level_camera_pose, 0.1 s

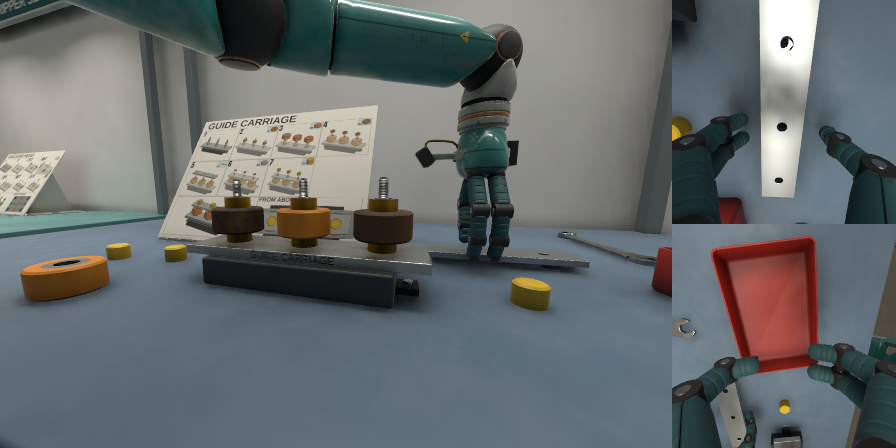R 370 -18 146, -1 100 -6, -26 -6 -96, 46, tips 0 -32 130, 12 31 130, -12 31 131. L 195 71 335, 1 100 0, 26 0 97, 78, tips 0 48 146, 12 -47 147, -12 -47 147. Base. Camera 101, 0 14 99, 100 0 0
R592496286499600494474494404046t500500500i500500500m500500500 L549518334501600500526500597078t500500500i500500500m500500500 B500500500

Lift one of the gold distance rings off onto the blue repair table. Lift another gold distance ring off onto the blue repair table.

R592495286499600494474494404046i500499500m500501500 L549513334501600500526499597081t500501499i500499499m500499499
